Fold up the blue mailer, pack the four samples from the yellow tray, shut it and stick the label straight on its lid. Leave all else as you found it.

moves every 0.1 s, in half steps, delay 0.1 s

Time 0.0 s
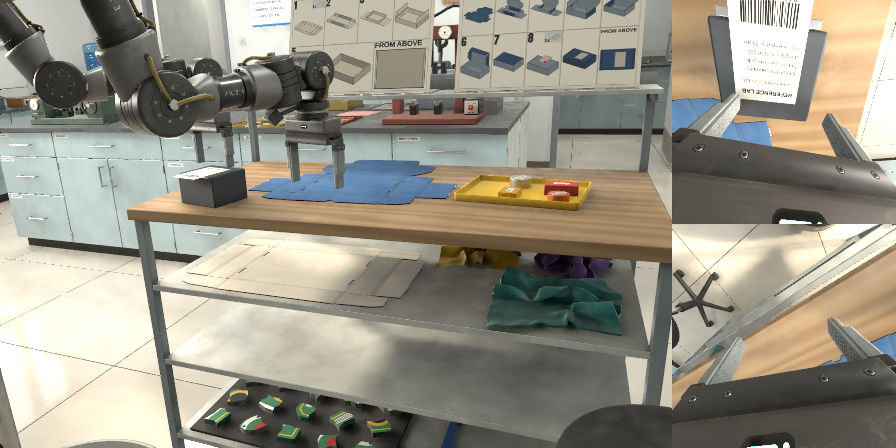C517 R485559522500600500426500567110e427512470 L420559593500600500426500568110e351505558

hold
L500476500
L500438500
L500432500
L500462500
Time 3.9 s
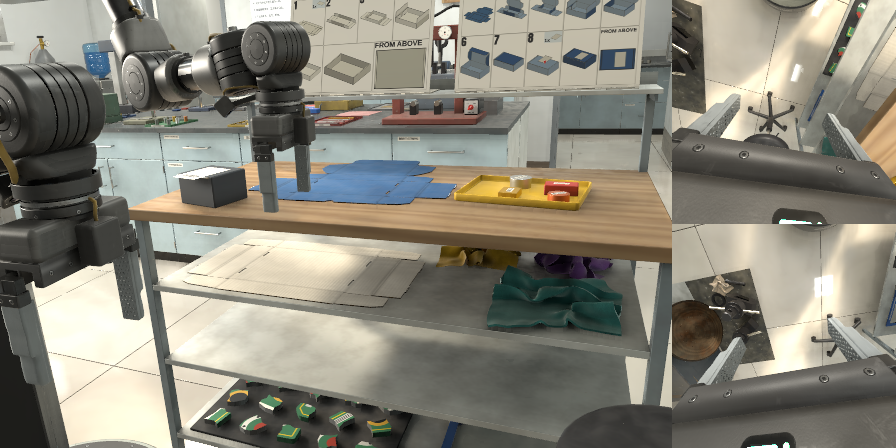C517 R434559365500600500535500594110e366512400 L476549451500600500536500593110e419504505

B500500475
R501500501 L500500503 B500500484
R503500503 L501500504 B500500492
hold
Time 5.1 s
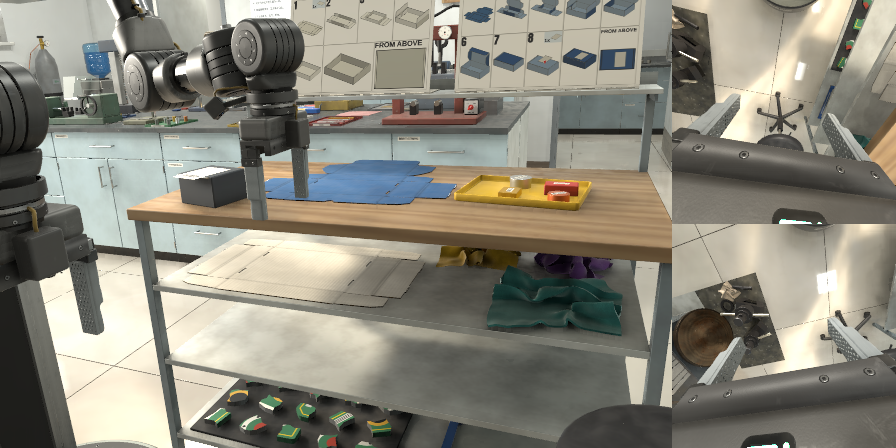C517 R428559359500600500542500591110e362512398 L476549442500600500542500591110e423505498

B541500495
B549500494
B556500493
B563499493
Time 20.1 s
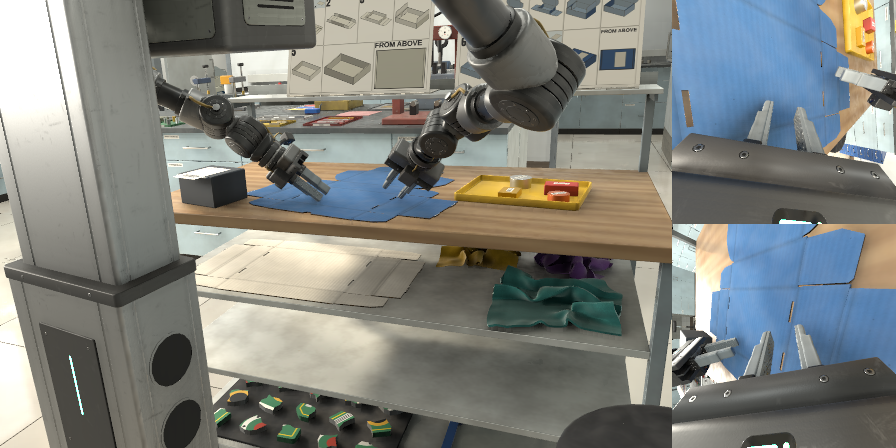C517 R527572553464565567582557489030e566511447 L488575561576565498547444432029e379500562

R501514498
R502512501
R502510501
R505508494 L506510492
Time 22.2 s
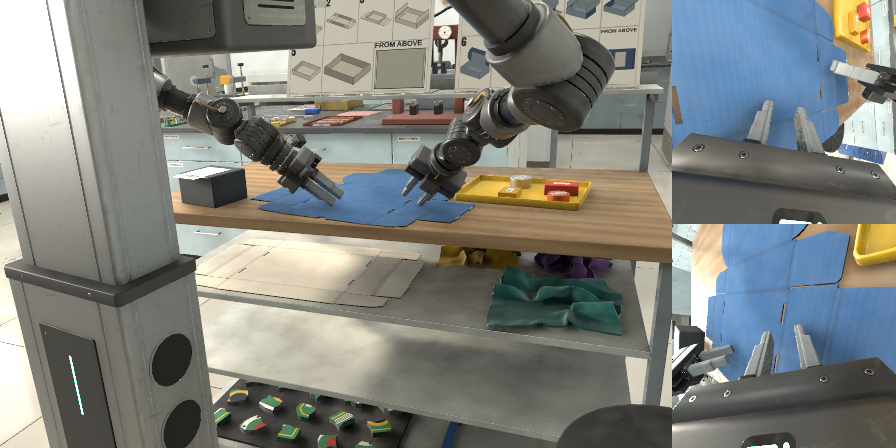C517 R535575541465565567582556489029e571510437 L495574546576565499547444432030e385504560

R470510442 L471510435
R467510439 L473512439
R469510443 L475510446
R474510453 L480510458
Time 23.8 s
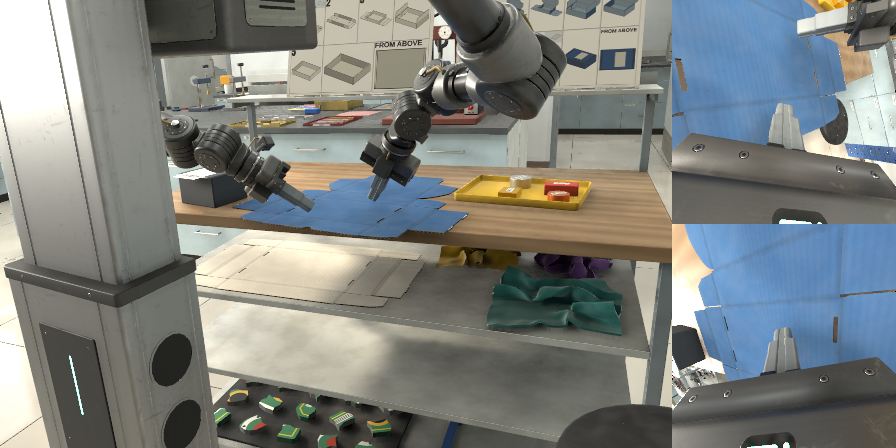C517 R512574545467586540579548462000e563508457 L480572523580560510545452425000e371514550

R482522519 L432522435541492485500
R501526498 L454550459530492489500
R504520495500500500500 L483572483518494494500
R503518500 L507558516
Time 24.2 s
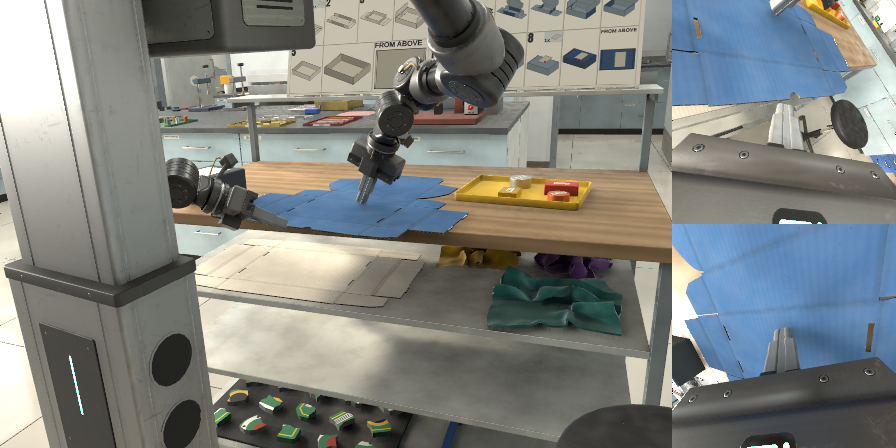C517 R508577549468589532579544456000e554505471 L469579512584548526545467417000e360527528

R500518503 L520524535
R500516503 L519478537
L515448523e502482533
L514434524
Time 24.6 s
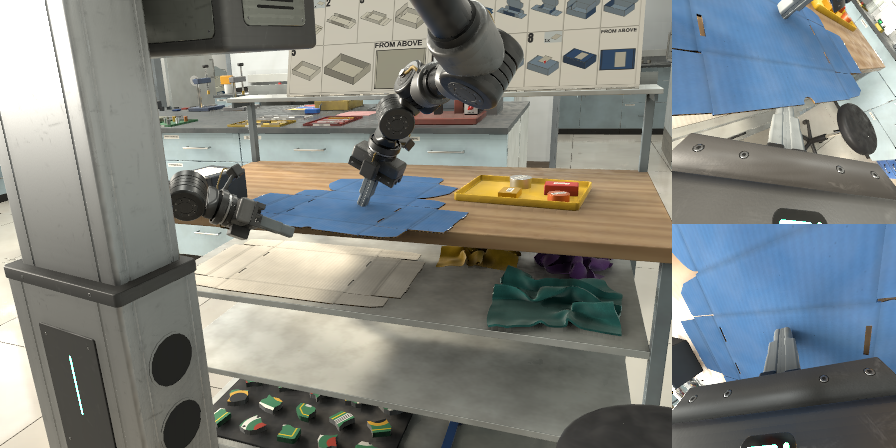C517 R509579549468589531579544456000e553505471 L472581517584547527545468417000e363528528

L522434536
L530446548493502502500
L538456555482502506500
L540470559469502516500
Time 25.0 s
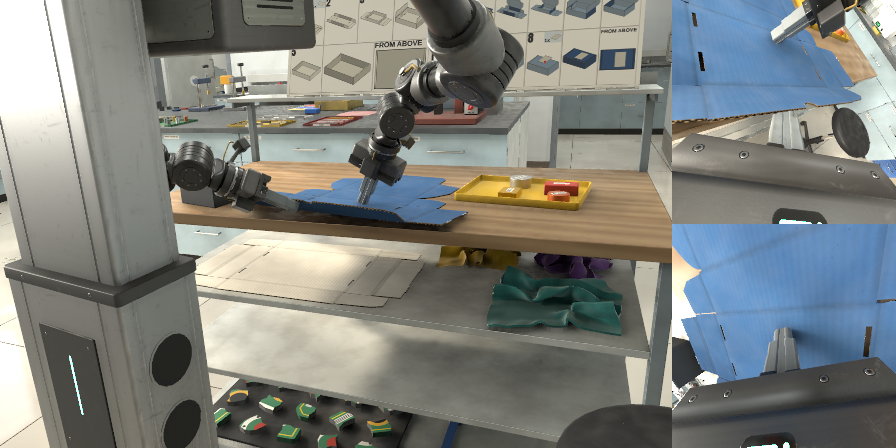C517 R509578550468589532578544456000e553505471 L475570523583550525545466417000e363523535

L542480559458502522500
L540494564454500530500
R496518492 L539508566456496534500
R517490488495500493500 L531516554471494525500
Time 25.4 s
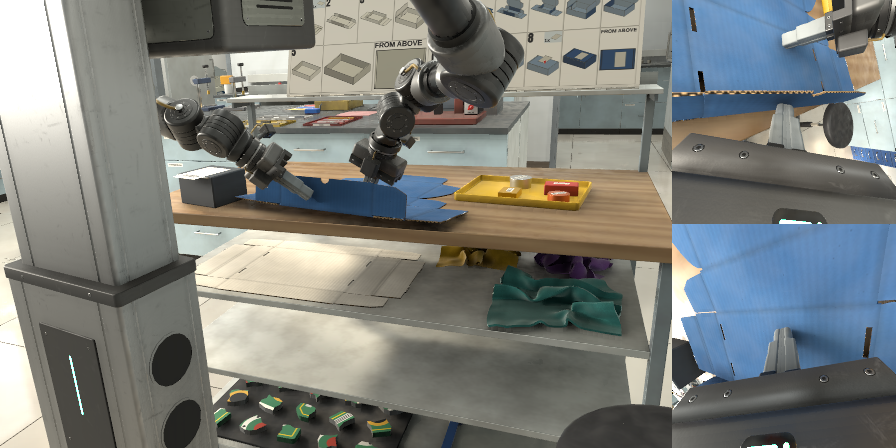C517 R509577550469589533578544456000e554505471 L482568533573567507551452429000e372508555

R545458483493502484500 L521518538487496513500
R589446483493504471500 L508522515
R620462480491506461500 L502522507
R641482477489508454500 L502524504e508506496
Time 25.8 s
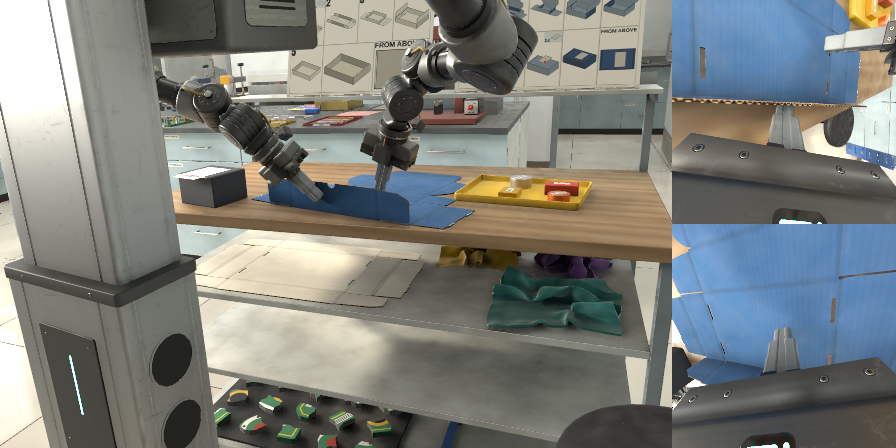C517 R521571547482594530583531453000e558500472 L486571539567574502557450434000e381502561

R647490476489508454500 L505524504
R641512471489508463500 L503516503
R620534465493506474500
R577532470497502485500
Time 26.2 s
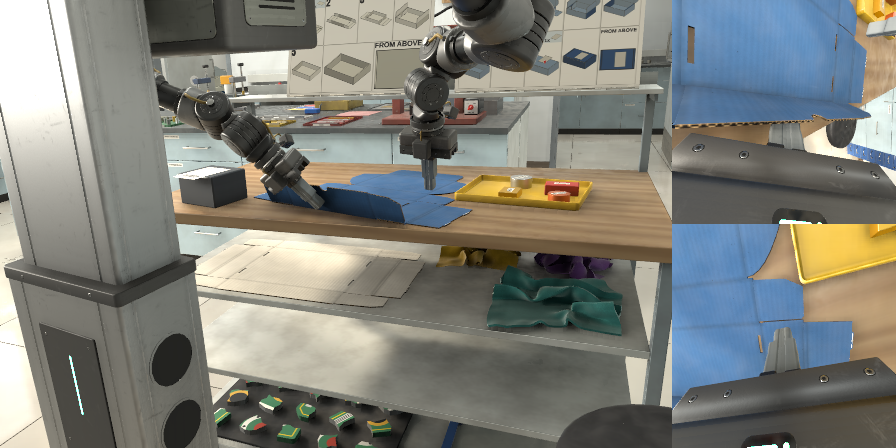C517 R549571542509597523585504447000e564492471 L486575540567574502557450434000e382503560

R533514486
R504502498 L500500500
hold
hold
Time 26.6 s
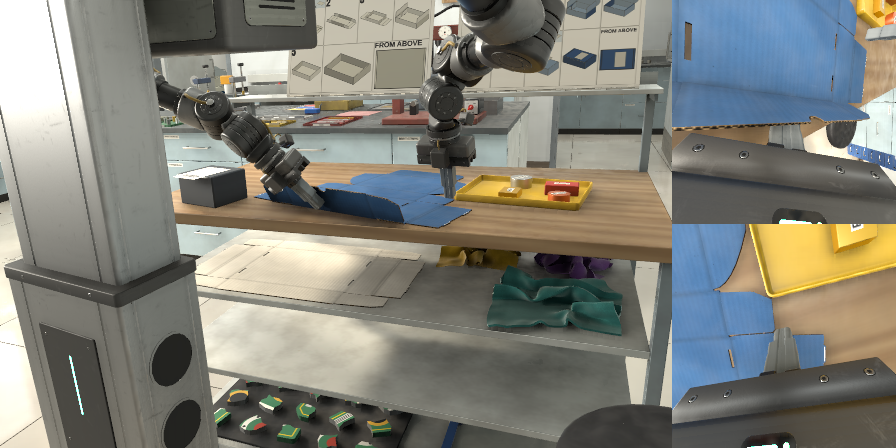C517 R556574539514597522585500447000e567493468 L486575540567574502557450434000e382503560

hold
hold
R499500502
hold
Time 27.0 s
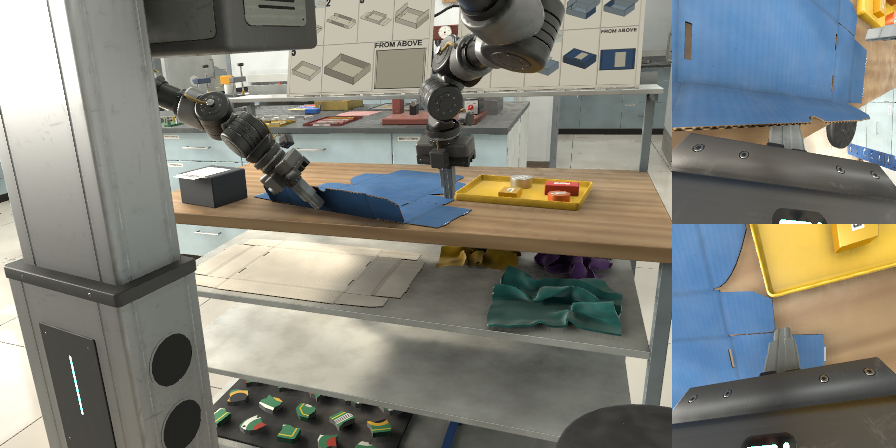C517 R555574539514597522585500447000e567493468 L486575540567574502557450434000e382503560

hold
hold
L466468490499500502500
L440434484496502505500
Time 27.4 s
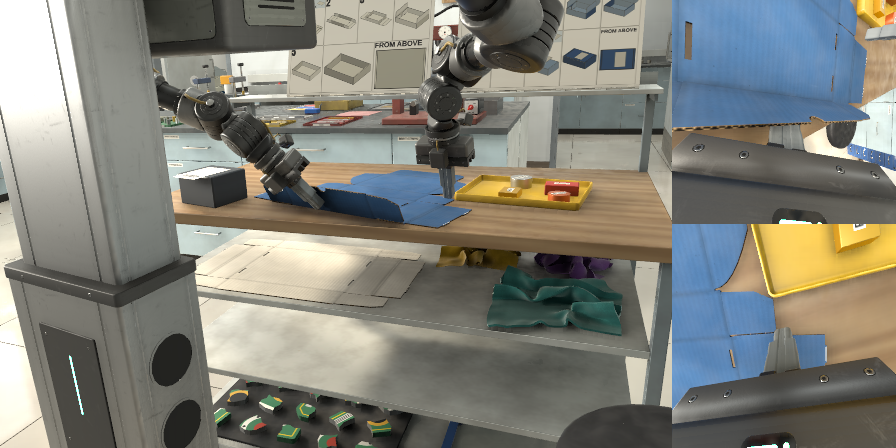C517 R555574539514597522585500447000e567493468 L486575540567574502557450434000e382503560

L454412496489506517500
L495416519480510527500
L543446551479510532500e606406554
R502502501503500503500 L573480571483508530500
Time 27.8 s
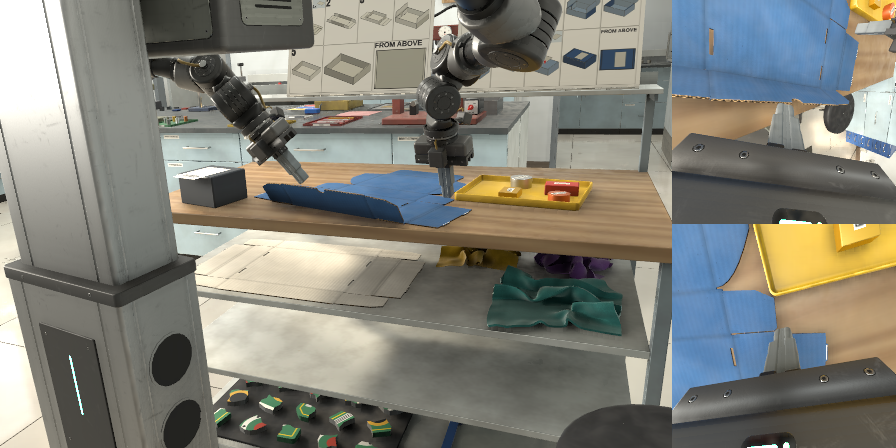C517 R555574539514596522585500447000e567493468 L479559541558581493560451436000e380491567

R479494503521496515500 L588500578485506527500
R454484506542490527500 L587504577486506523500
R437484505556486536500 L579518574489504517500
R435488506559486539500 L572540567494504511500
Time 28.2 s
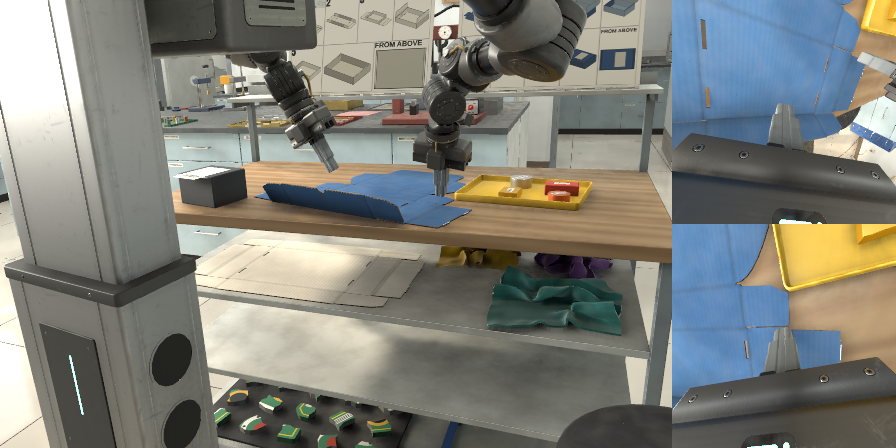C517 R549573540501592540586519452000e571496459 L496559556543588481565455438000e405480571

R438498506559486539500 L560568563498502506500
R447506508554486535500 L548580558
R466518503536490522500 L526572537
R487522503 L508550515
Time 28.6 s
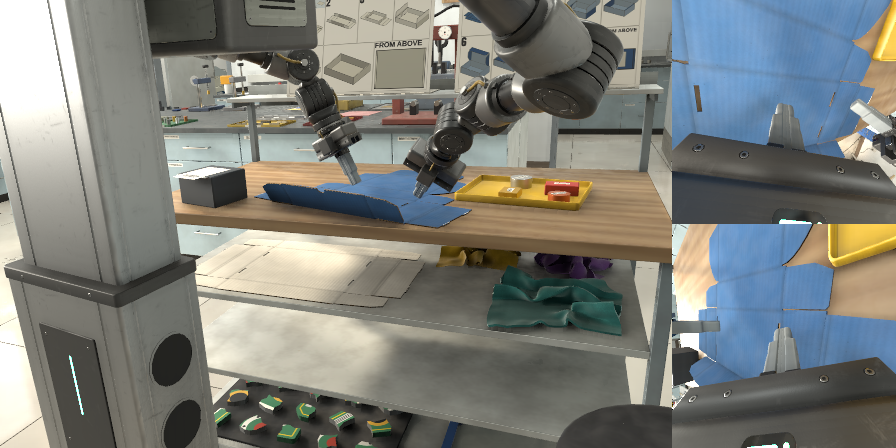C517 R538573542476569568580554474000e574507438 L508572568539589478566456439000e426482564

R496522502506500502500 L499530504
R497518500 L497520500
R498512499 L499512502
R500508497 L498508499
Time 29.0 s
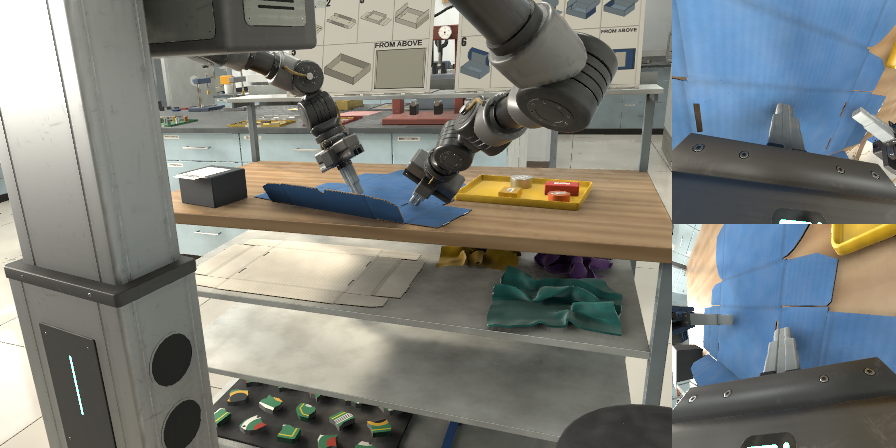C517 R537577542474566571579556476000e572510435 L508578569540589479566456439000e431486561

L492508491
R497506495 L484506482
R492506488 L474506468
R487506481 L468506458
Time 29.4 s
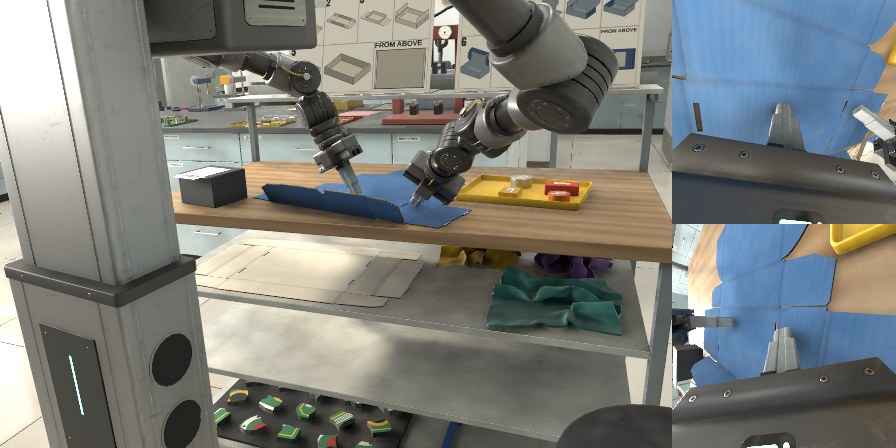C517 R537577541475565572579557477000e571511435 L507578567540589479565456438000e428486561

R482506472 L466508451
R480506468 L470508449
R480506468 L476508457
R485506472 L483508465
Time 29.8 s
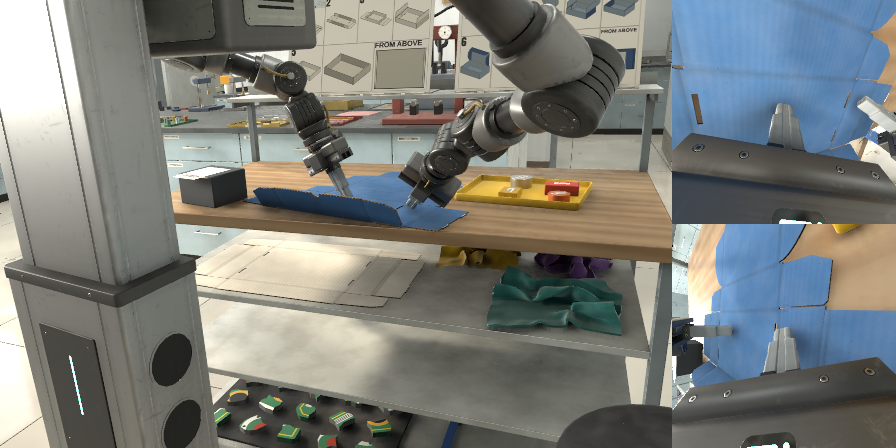C517 R534577536475565572579557477000e572511431 L501578559540589480566457438000e419488564

L491508480
hold
R497506497
hold
hold
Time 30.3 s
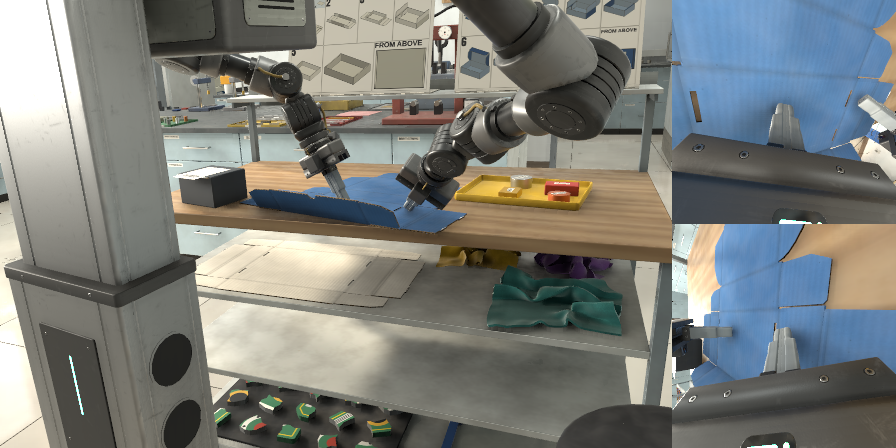C517 R532577534475565572579557477000e572512428 L499578556540589479566457438000e416489565

L498508496
L498512496
R497506500 L495512491
R499506502 L492510485
R500504503 L488510480
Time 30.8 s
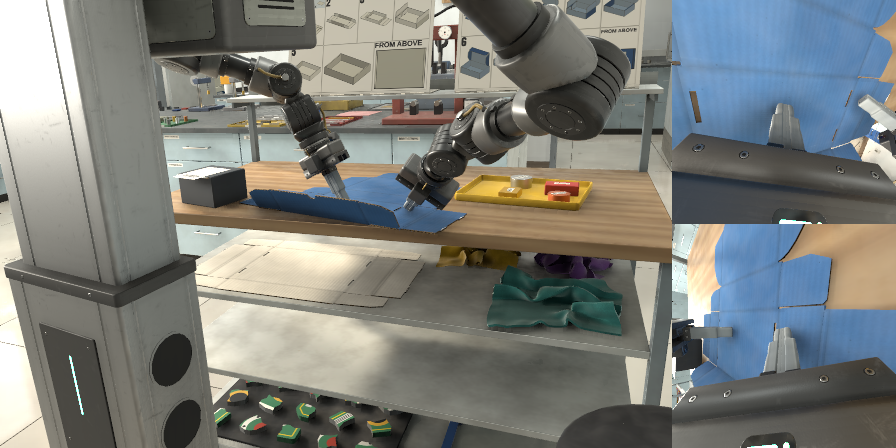C517 R532577534475565572579557477000e572512428 L499578556540589480566456438000e416489565

R501496506 L488508477
R496454502 L491498482
R485410493501498498500 L498488493499498502500
R454404467508494494500 L510486519499484502500
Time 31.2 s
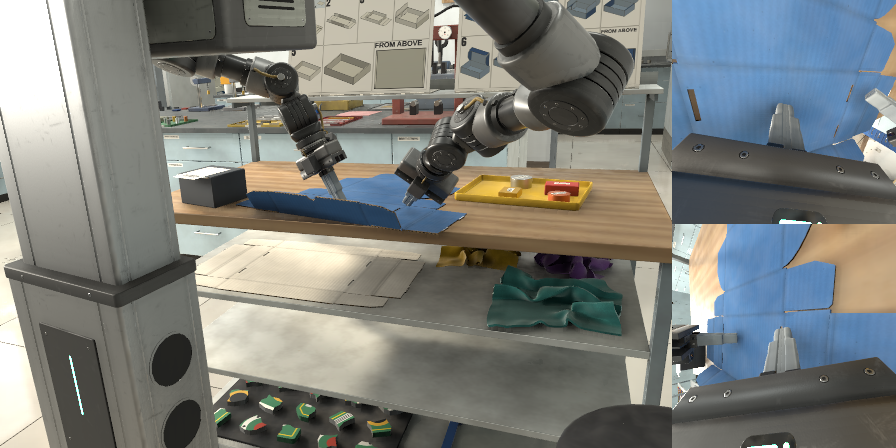C517 R532572534474565571579557476000e573511428 L498578553540589479566457438000e414490565

R418432442510488491500 L519490537500472500500
R392460426515486489500 L516500531500478500500
R389474426516486487500 L507508514500490500500
R387494430518490484500 L503510503
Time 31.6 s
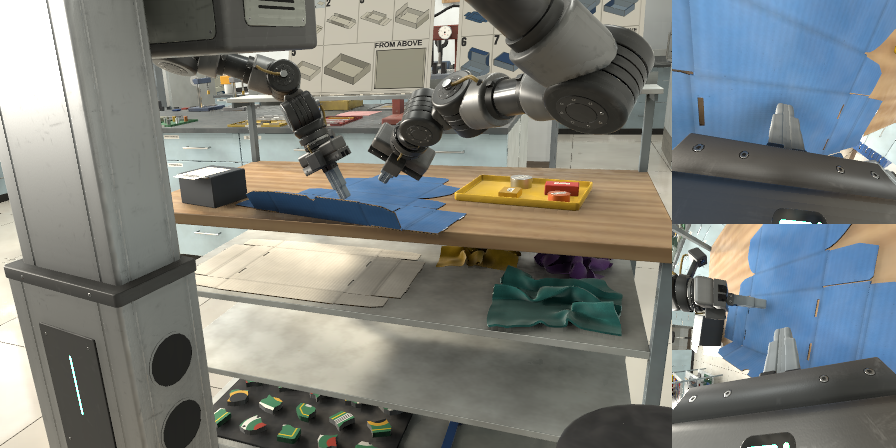C517 R516559523473561574584552487000e575509422 L500576558542590484574457448000e414490565

R386512437522496479500 L500512500
R393530447525502476500 L500514500
R401544457525508474500 L498518499
R437558482519510477500 L498518499
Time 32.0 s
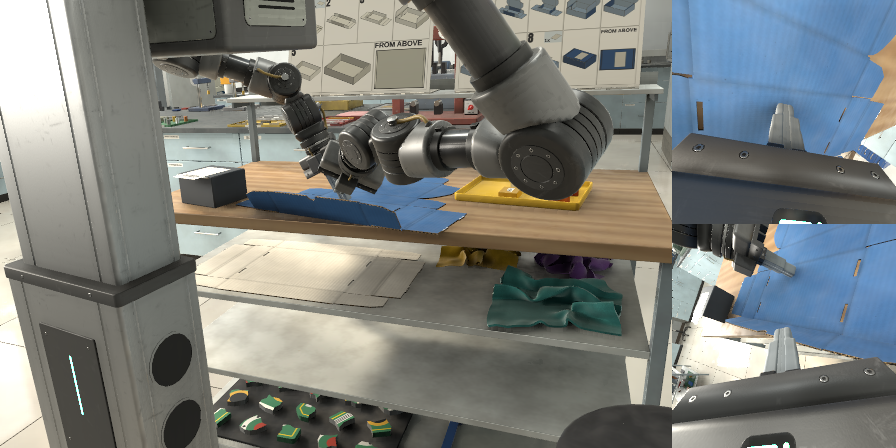C517 R494561511479553582591541496000e558525409 L501578558542589485574456448000e415491564

R473568511514508483500e417542491
R501554527508506491500
hold
R502506504
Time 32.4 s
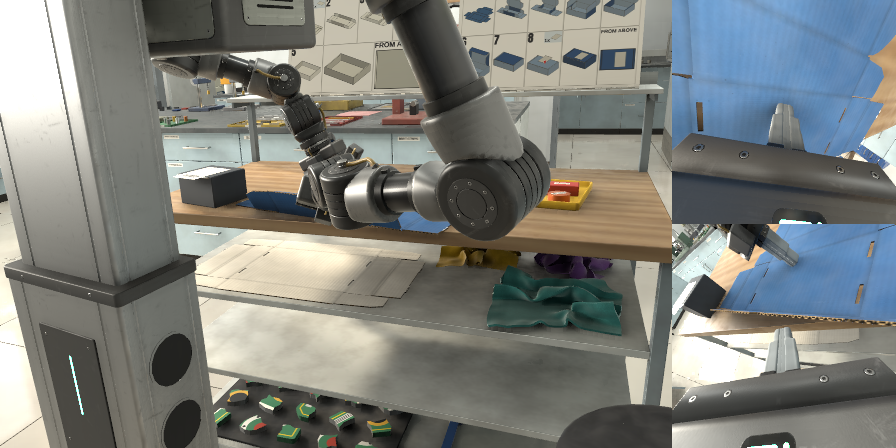C517 R488572512489548587595532495000e540536404 L501578558542589484574456448000e415491564

R500502500500500500500
R502502501
hold
hold
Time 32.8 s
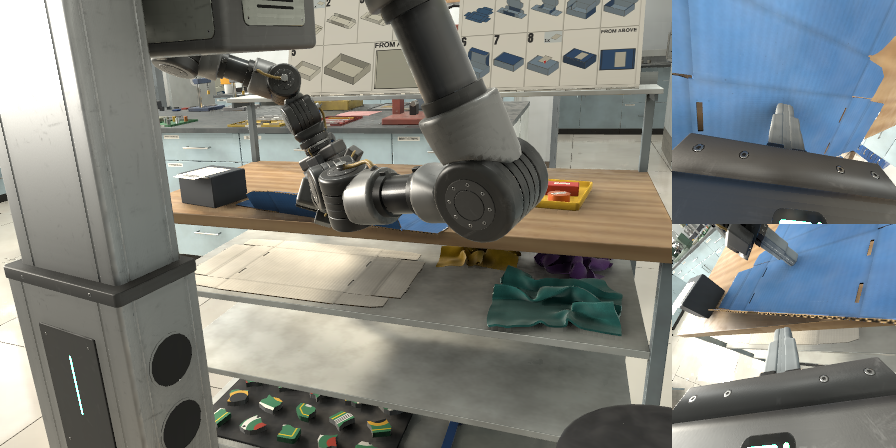C517 R488572512489547587595532495000e539536404 L501578558542589484574456448000e415491564

hold
R503500503
hold
R502502504
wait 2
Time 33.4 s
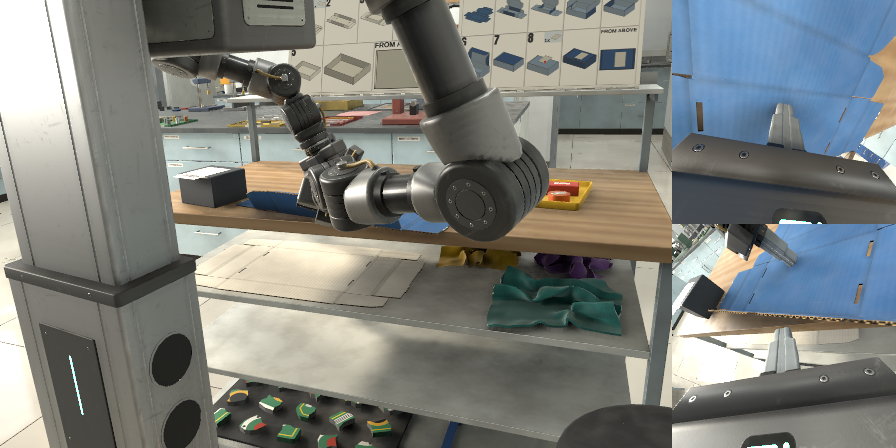C517 R489572512489548587595532495000e540536404 L501578558542589485574456448000e415491564

R502500501
R494500508 L498516499
R467500524500504500500 L498520499
R442498545500506500500 L498522499
R430494556500506500500 L498524499
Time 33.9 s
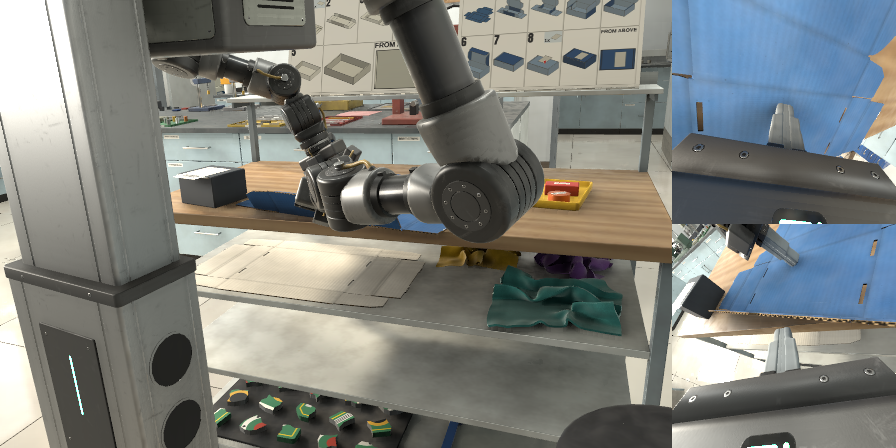C517 R486572514489547587595532494000e537537406 L501578558542589485574456448000e415491564

R445490561497506503500
R474480559492502506500
R505476556484498513500
R522480552474498522500
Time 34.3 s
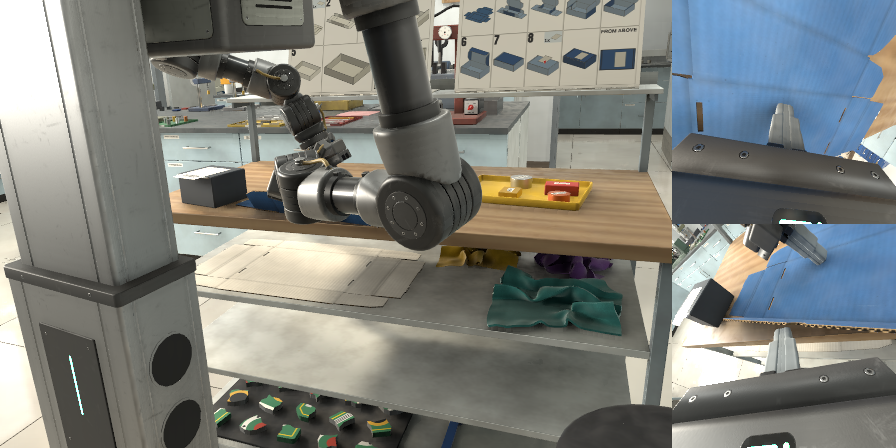C517 R475570525492549587594534490000e524542417 L501578558543589484573456448000e415491564

R529488550465498526500e577466579
R533496545461500525500e584456593
R535506545460502524500e569452599
R535514539461502522500e543456595
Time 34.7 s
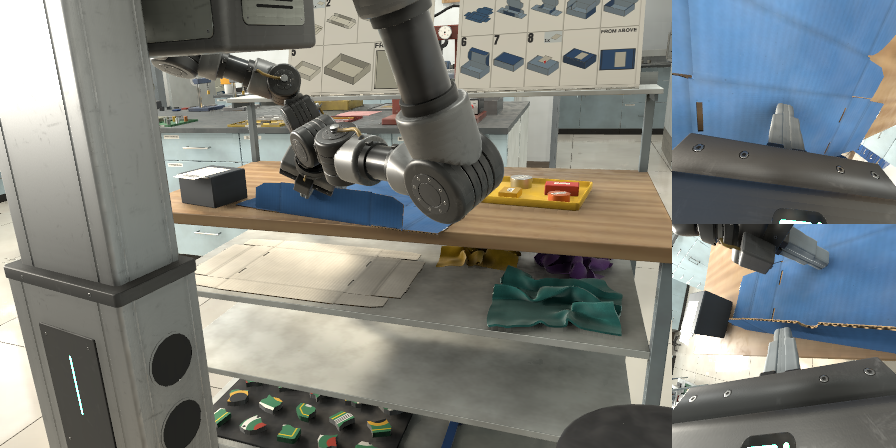C517 R479567534482563575588545483000e536536431 L501578558543589485573456448000e415491564

R530518533473502514500e525468567
R523522522e512484533
R516522516
R512522510
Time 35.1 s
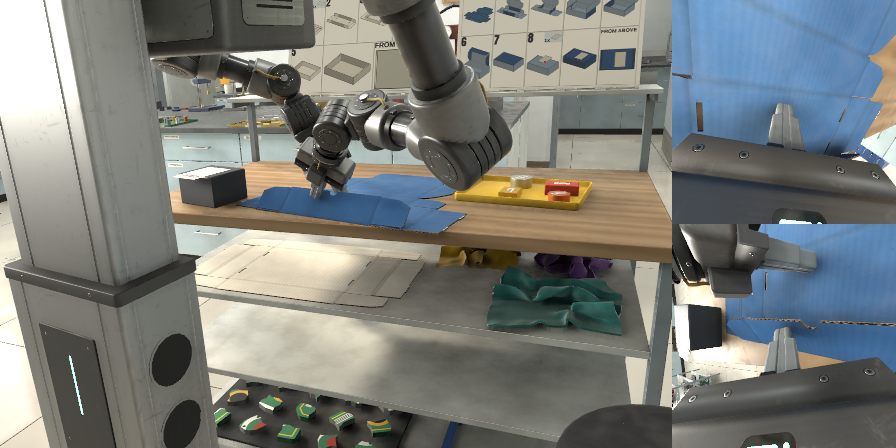C517 R483570540476574563583550474000e541530445 L501578558543589484573456449000e415491564

R512526510
R512528510
R511526506
hold
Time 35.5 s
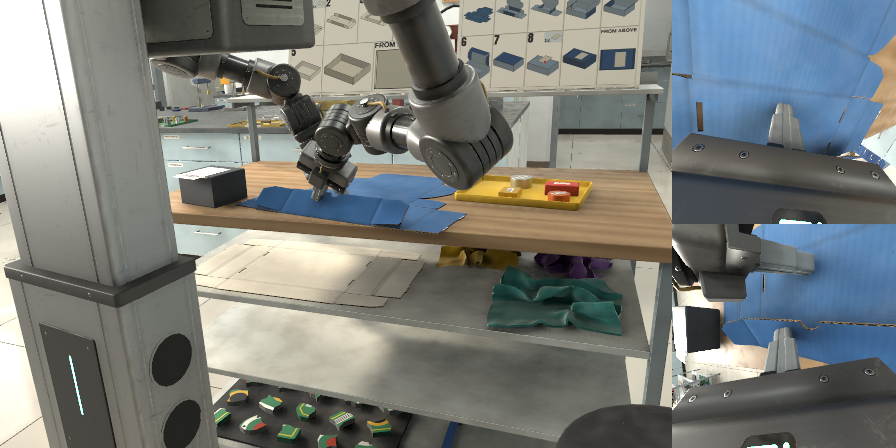C517 R484571541475573564583550474000e542530445 L501578558543589485573456448000e415491564

hold
hold
hold
hold
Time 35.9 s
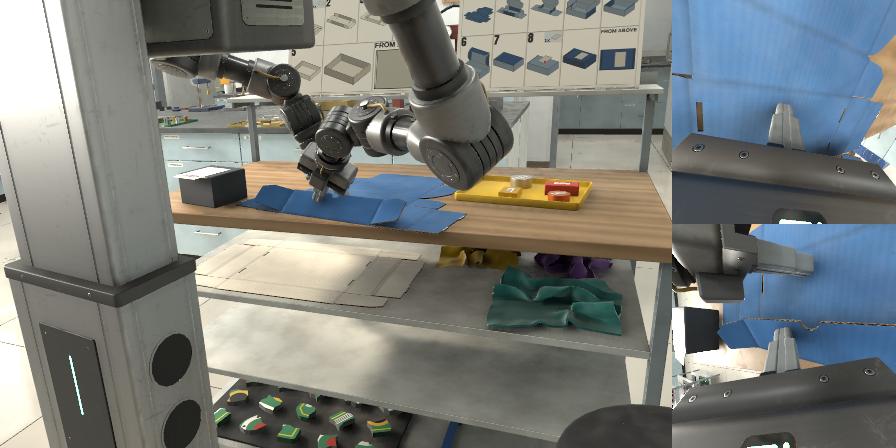C517 R484572541476573564583550475000e542530445 L501578558543589485573456448000e415491564

hold
hold
hold
hold
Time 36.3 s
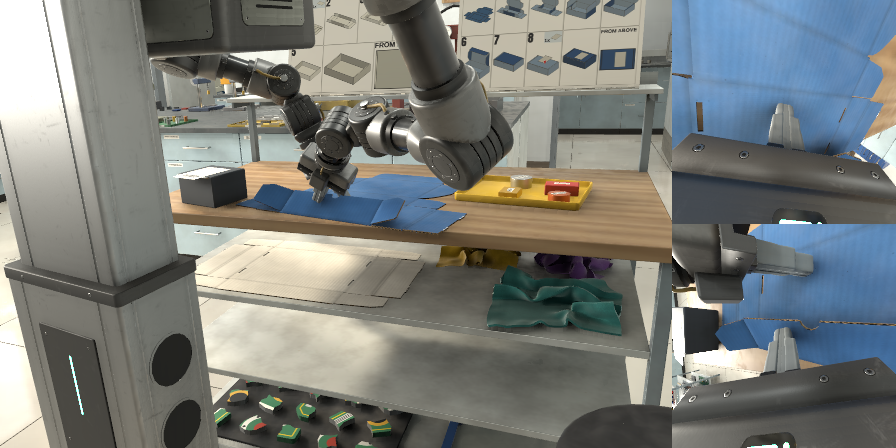C517 R484572541476573564583550474000e542530445 L501578558543589485573456448000e415491564

hold
hold
hold
hold
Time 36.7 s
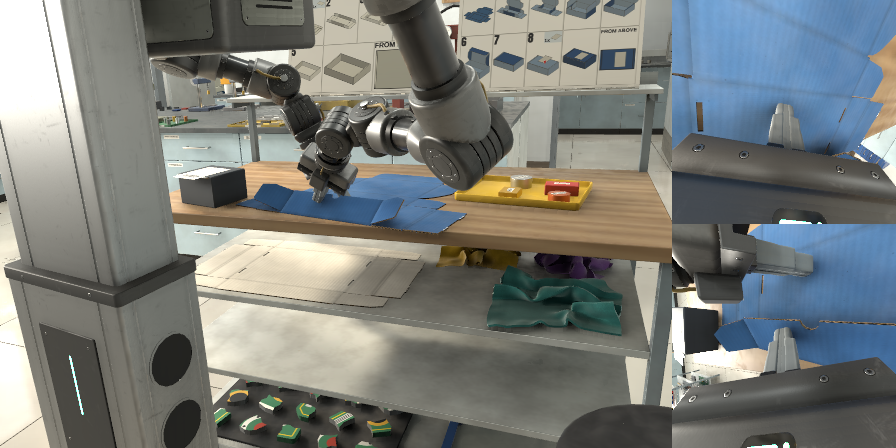C517 R484572541476573564583550474000e541530445 L501578558543589485573456448000e415491564

hold
hold
hold
R507522501
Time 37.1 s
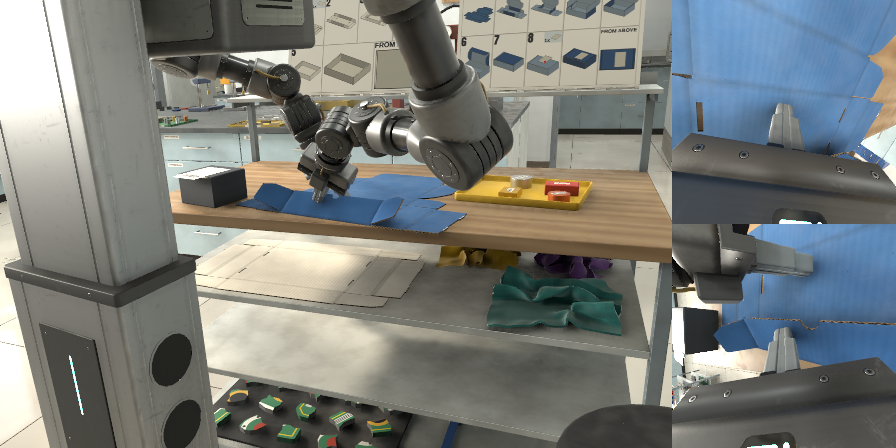C517 R484572541476573564583550474000e541530445 L501578558543589485573456448000e415491564

R507528501
R507528501
hold
hold
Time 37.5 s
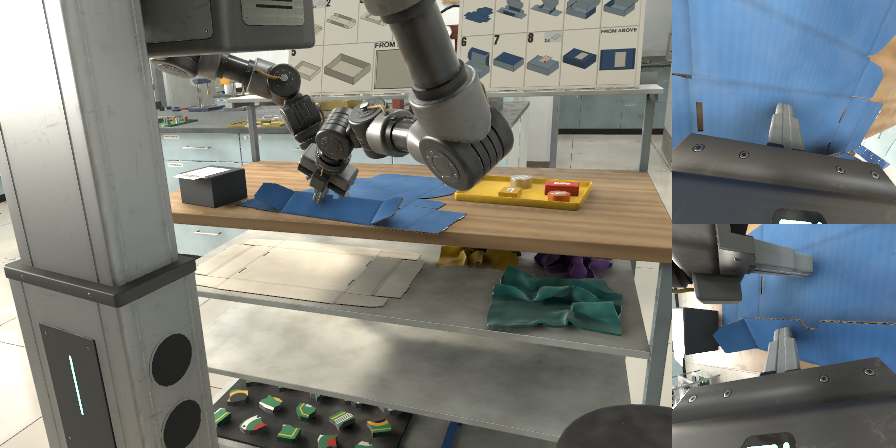C517 R485572541476573564583550475000e541530444 L501578558543589485573456448000e415491564

hold
R506526499
hold
hold
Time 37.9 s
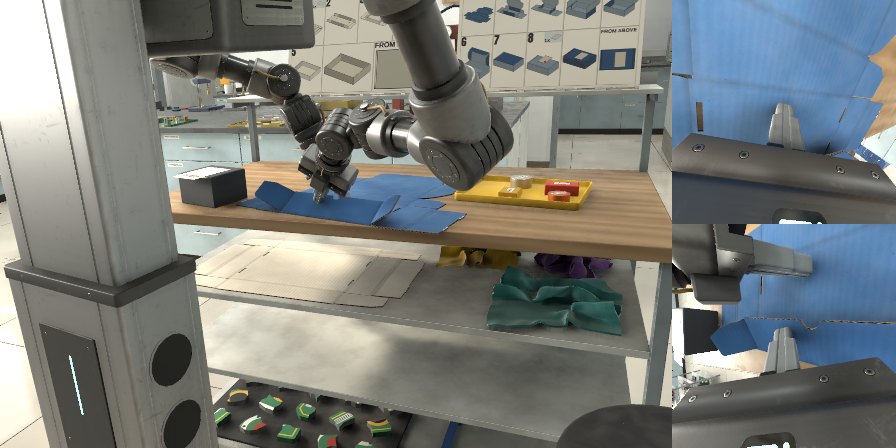C517 R485573542476573564583550475000e541530444 L501578558543589485573456448000e415491564

hold
hold
hold
hold
